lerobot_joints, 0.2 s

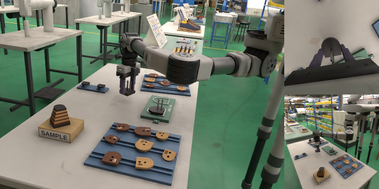R joints -55 90 88 102 89 91 -30, 747 37 62, 0 -1 -100, -28 -96 1, 57. Torso joints 612. Base. Camera 345 1025 494, 29 -87 -39, -93 -35 8
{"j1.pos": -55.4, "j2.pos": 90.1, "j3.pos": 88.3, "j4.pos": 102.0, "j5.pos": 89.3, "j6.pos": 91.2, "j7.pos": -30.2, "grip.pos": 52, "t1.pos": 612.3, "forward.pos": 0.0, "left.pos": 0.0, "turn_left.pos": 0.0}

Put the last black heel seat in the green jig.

{"j1.pos": -58.4, "j2.pos": 90.4, "j3.pos": 88.3, "j4.pos": 112.5, "j5.pos": 88.6, "j6.pos": 91.3, "j7.pos": -45.1, "grip.pos": 43, "t1.pos": 612.3, "forward.pos": -0.2, "left.pos": 0.1, "turn_left.pos": 0.0}
